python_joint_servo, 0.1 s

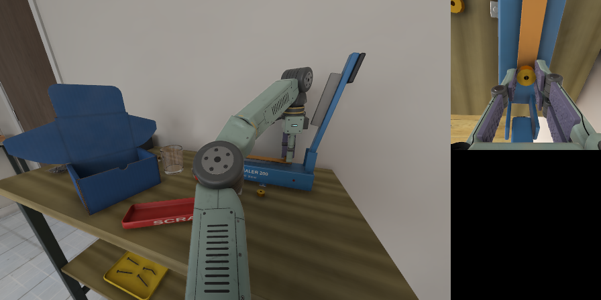R joints -20 124 78 52 67 113 -128, 782 -132 1180, 6 -6 -100, 100 -7 7, 24. Torso joints 615. Base. Camera 248 14 1386, 93 15 -35, 16 -99 0
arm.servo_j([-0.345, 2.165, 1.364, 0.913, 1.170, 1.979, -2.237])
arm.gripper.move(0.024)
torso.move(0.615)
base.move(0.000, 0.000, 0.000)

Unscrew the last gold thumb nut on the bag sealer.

arm.servo_j([-0.346, 2.163, 1.363, 0.911, 1.174, 1.979, -2.733])
arm.gripper.move(0.016)
torso.move(0.617)
